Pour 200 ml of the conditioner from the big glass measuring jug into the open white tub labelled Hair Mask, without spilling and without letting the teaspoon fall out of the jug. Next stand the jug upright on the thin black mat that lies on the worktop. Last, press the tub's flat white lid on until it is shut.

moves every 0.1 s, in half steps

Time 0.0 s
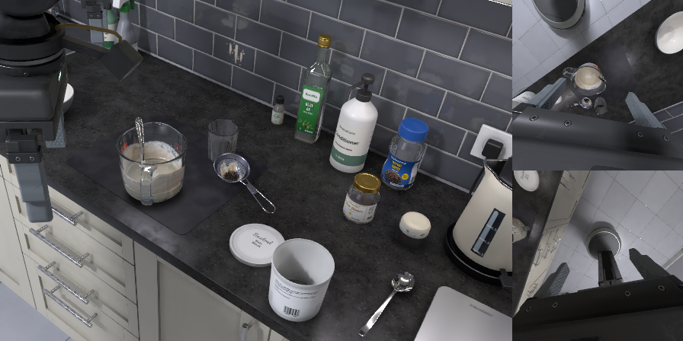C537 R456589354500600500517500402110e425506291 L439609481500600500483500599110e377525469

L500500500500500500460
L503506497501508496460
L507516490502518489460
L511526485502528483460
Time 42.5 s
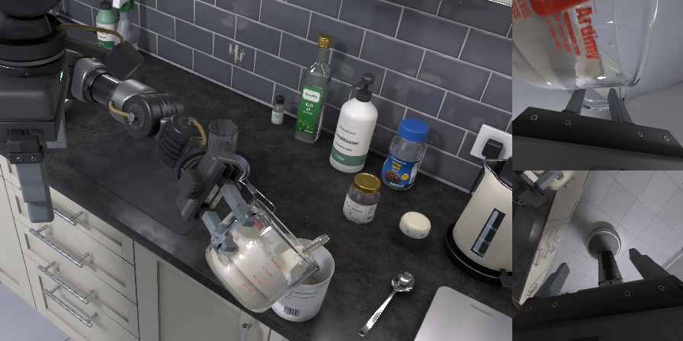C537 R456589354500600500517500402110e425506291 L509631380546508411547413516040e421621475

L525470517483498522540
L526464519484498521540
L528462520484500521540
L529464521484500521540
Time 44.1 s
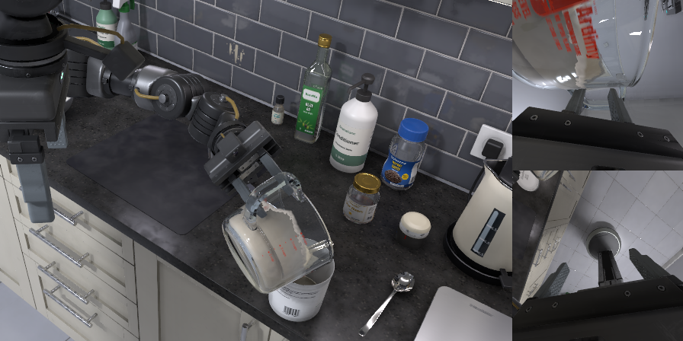C537 R457590354500600500517500402110e425506291 L520621388544503410570436533040e427619472

L496494499499500499540
L499494499500500497540
L499494499500500497540
L499494499499500499540
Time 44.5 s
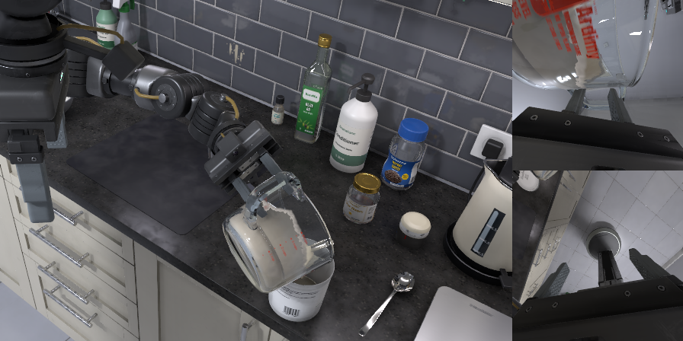C537 R457589354500600500517500402110e425506291 L520621388545503410569436533040e427619472

L497494497500500500540
L496494499499500499540
L497492500500500497540
L497496500499500499540
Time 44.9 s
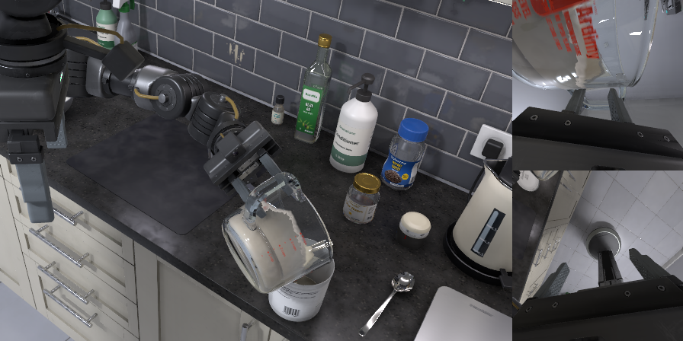C537 R456589354500600500517500402110e425506291 L520621388544503410570436532040e427619472

L499492499499500499540
L497496497499500499540
L497494497500500497540
L497494497500500497540e500492503
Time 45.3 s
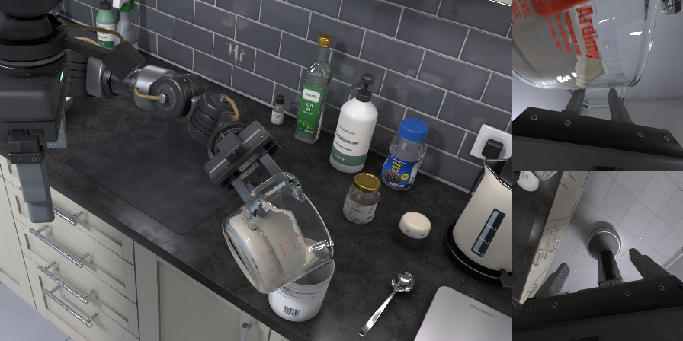C537 R457590354500600500517500402110e425506291 L520621388544503410569436533040e427619472

L497494500499500499540
L497494500500500500540
L497494500500500500540
L499492499499500499540
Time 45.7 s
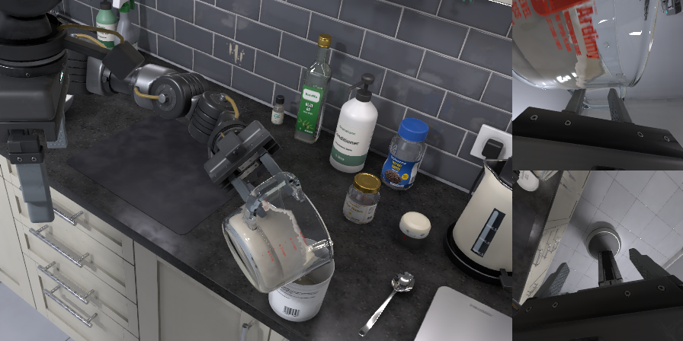C537 R457589354500600500517500402110e425506291 L520621388544503410570436532040e427618472

L499494499499500499540
L497494497499500499540
L496494499500500497540
L496494499500500497540
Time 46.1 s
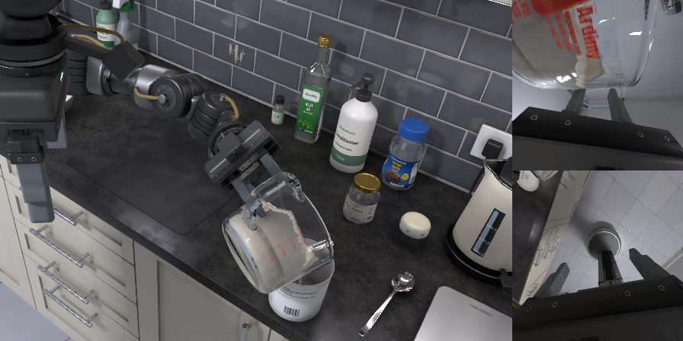C537 R457589354500600500517500402110e425506291 L520621388544503410570436532040e427618472

L497494500499500499540
L499494499499500499540
L499494499499500499540
L497494497499500499540
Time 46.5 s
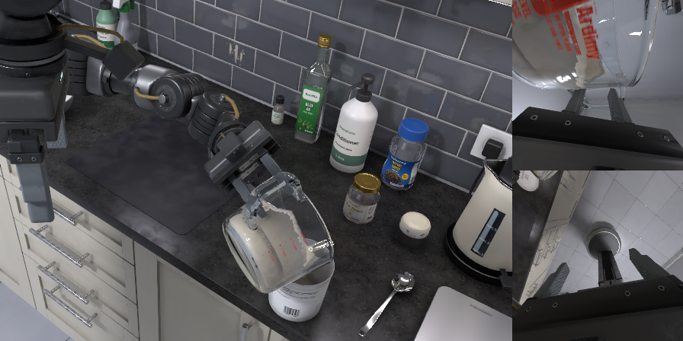C537 R457589354500600500517500402110e425506291 L520621388544503410570436533040e427618472

L496494499499500499540
L496494499500500497540
L497494500500500497540
L499494499499500499540
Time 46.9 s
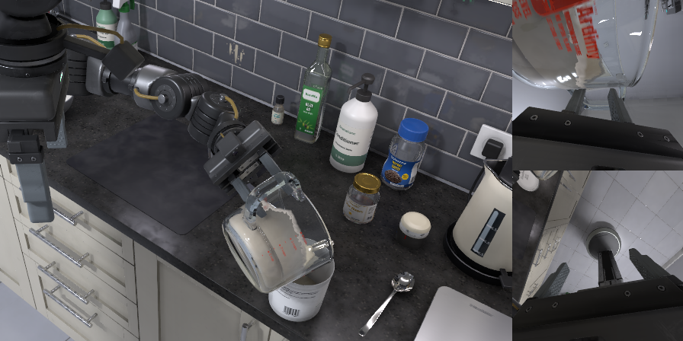C537 R456589354500600500517500402110e425506291 L520621388544503410569436533040e427618472

L499494499500500500540
L499494499500500500540
L497494500499500499540
L496494499499500499540
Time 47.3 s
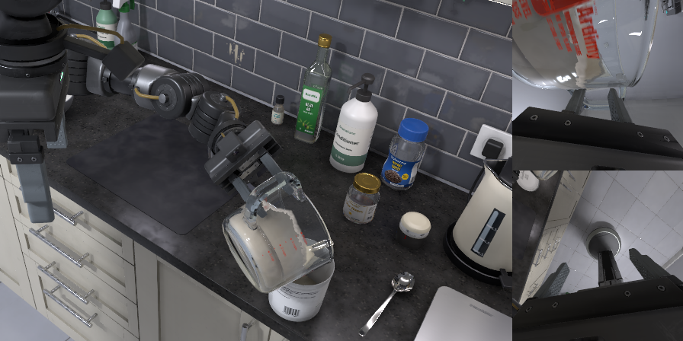C537 R457589354500600500517500402110e425506291 L520621388544503410570436533040e427618472

L496494499500500497540
L499494499500500497540
L499496499499500499540
L497494497499500499540
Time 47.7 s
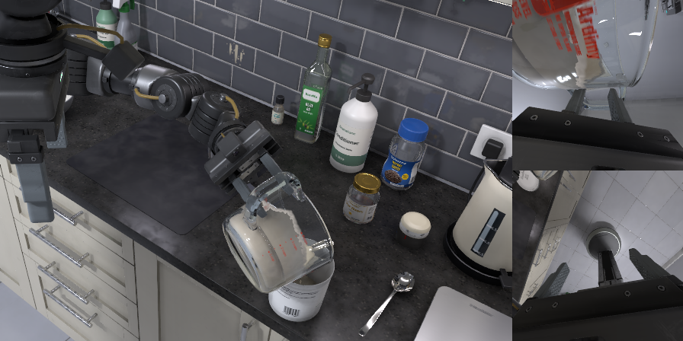C537 R457589354500600500517500402110e425506291 L520621388544503410570436533040e427618472

L497494497499500499540
L497494500499500499540
L504490504494500503540
L513484509491500510540
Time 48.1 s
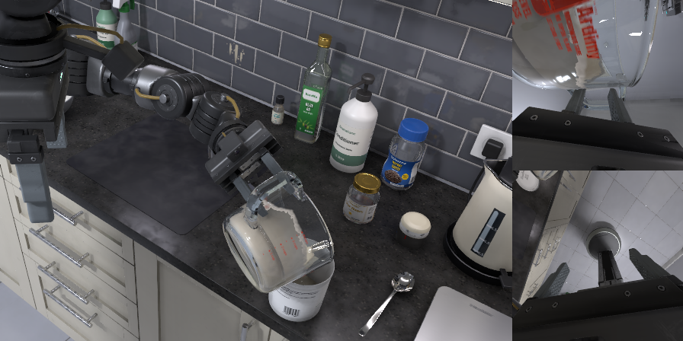C537 R456589354500600500517500402110e425506291 L521620388544502410571439534040e427618472

L512484508491500510540
L506488503496500504540
L499492499499500499540
L497492497500500497540
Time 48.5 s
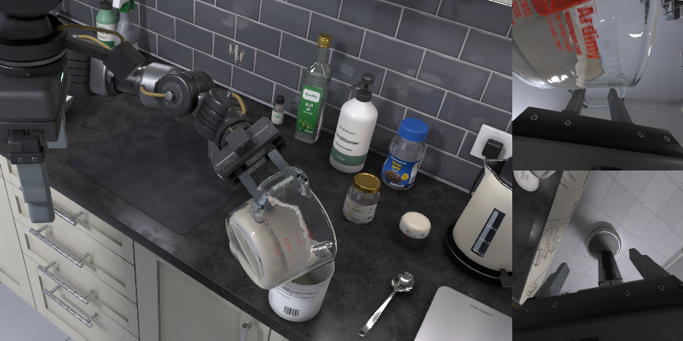C537 R457590354500600500517500402110e425506291 L522619389544501410574442535040e428618471

L496494499499500499540
L497494500499500499540
L499494499499500499540
L499494499499500499540
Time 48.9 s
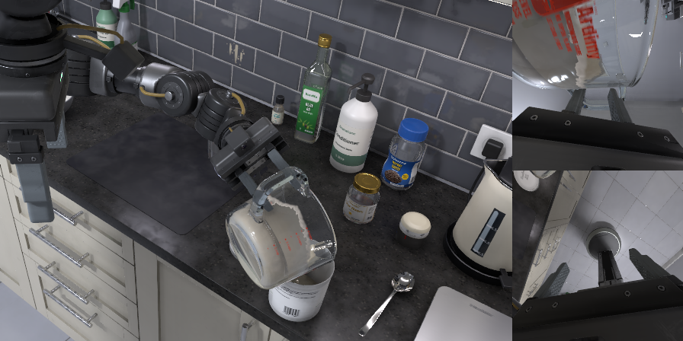C537 R457589354500600500517500402110e425506291 L522619389544501410574442535040e428618471

L497494497499500499540
L496494499499500499540
L496494499499500499540
L497494500499500499540
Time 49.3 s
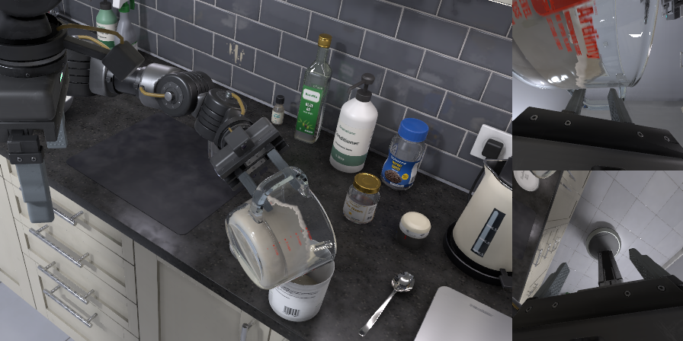C537 R456589354500600500517500402110e425506291 L522619389544501410574442536040e428618471

L499494499499500499540
L499494499499500499540
L497494497499500499540
L497494497499500499540
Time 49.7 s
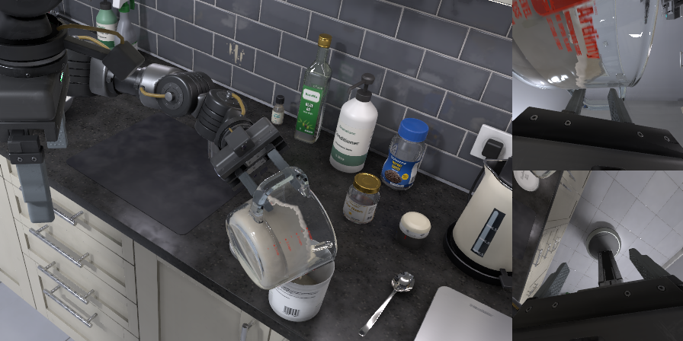C537 R457590354500600500517500402110e425506291 L522619389544501410573442536040e428618471

L496494499500500500540
L497494500500500500540
L497494500499500499540
L499494499499500499540
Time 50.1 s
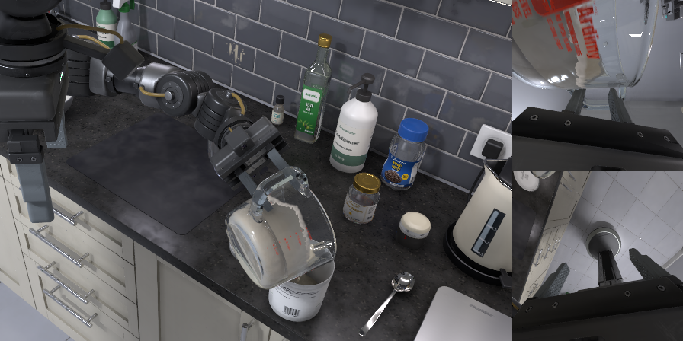C537 R456589354500600500517500402110e425506291 L522619389544501410574442536040e428618471

L497494497499500499540
L497494497499500499540
L497494497499500499540
L499494499499500499540
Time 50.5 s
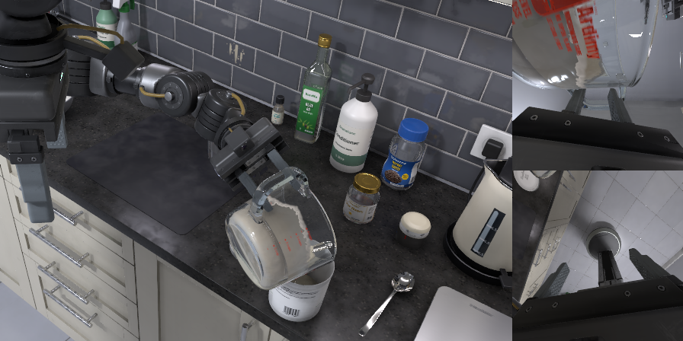C537 R457589354500600500517500402110e425506291 L522619389544501410574442536040e428618471

L497494500499500499540
L497494500499500499540
L497494500499500499540
L497494497499500499540
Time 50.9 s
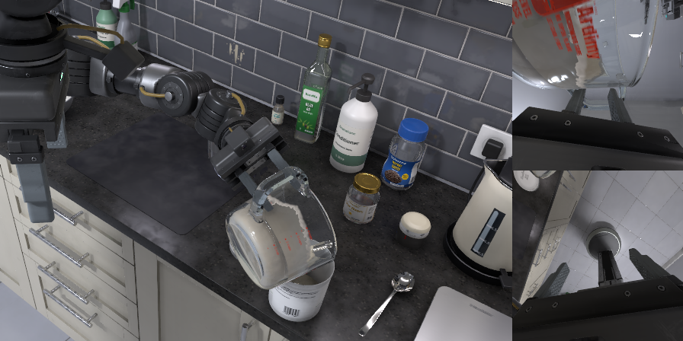C537 R457589354500600500517500402110e425506291 L522619389544501410574442536040e428618471

L497494497500500497540
L497494497499500499540
L497494500500500500540
L497494500500500500540
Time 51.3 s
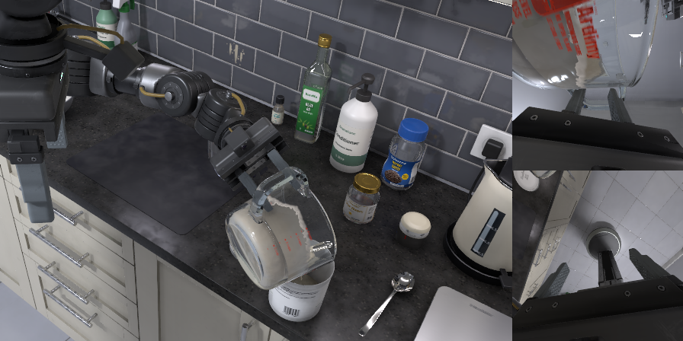C537 R457589354500600500517500402110e425506291 L522619389544502410574442535040e428618471

L499494499499500499540
L497494497499500499540
L497494497499500499540
L497494500499500499540
